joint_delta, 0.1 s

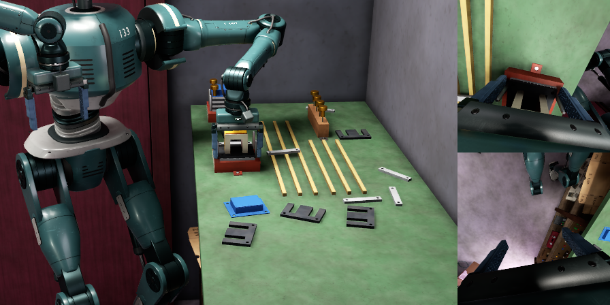R joints -20 133 43 134 -50 73 -119, 291 -198 1051, 0 0 -100, 0 100 0, 110. L joints 83 80 -100 136 -103 80 27, 298 292 852, 0 0 -100, -51 -86 0, 107. Torso joints 355. Base. Camera 1763 -765 1623, -75 53 -39, 57 82 0

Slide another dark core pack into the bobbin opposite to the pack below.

L506499506502508508500500 B500500500
